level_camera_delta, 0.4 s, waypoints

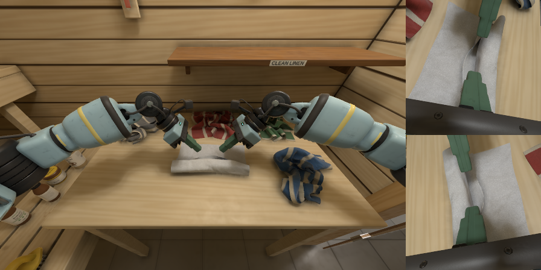R 72 351 321, -65 76 -10, 1 13 99, 0. L -20 351 323, 65 76 -10, 0 -13 -99, 0. Base. Head 0 42. Camera 1223, 0 67 74, 100 0 0

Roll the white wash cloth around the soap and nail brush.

R500497480500500500501 L500497482500500500501 B499500500 E499500
